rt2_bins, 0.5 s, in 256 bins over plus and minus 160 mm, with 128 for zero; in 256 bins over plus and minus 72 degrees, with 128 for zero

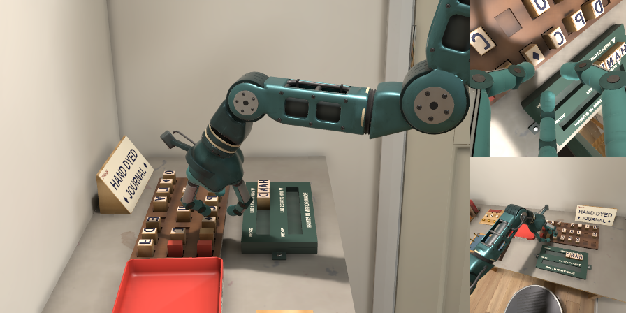R 374 -301 76, -19 -47 -86, -97 -7 25, 34, tips 0 -26 152, 22 13 152, -22 13 152. Camera 713 736 601, -31 -87 -37, -94 35 -3

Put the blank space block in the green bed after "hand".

0 147 140 118 128 128 128 196 128 128 128 128 128 128 128 128 128
